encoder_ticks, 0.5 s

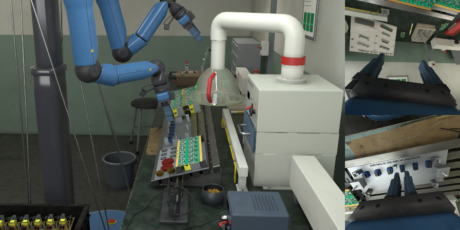R joints -44 -3 94 -10 -81 44, 381 17 106, 26 0 -97, 0 100 0, 14. L joints 14 6 139 0 -103 -14, 502 323 428, 64 16 -75, -6 99 16, 94. Torso joints 803. Base. Camera 452 -1659 608, -3 96 -28, 100 4 0
1551,2015,3119,1930,1130,2554,14,2211,2113,3626,2049,875,1885,94,803,0,0,2048

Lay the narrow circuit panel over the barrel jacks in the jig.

1657,1956,3230,1954,1092,2268,91,2212,2113,3625,2049,875,1885,94,803,0,0,2048
